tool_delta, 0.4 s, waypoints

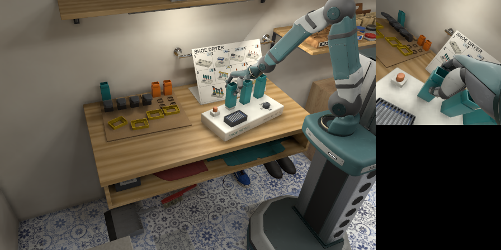R 226 787 1270, -23 97 -3, -55 -11 83, 30, tips 15 24 124, 23 70 125, 6 70 125. Base. Camera 1751, 1 62 78, 100 -1 0

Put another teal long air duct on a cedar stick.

R498499509500500500485t504529490i498485496m499486495 B500500500
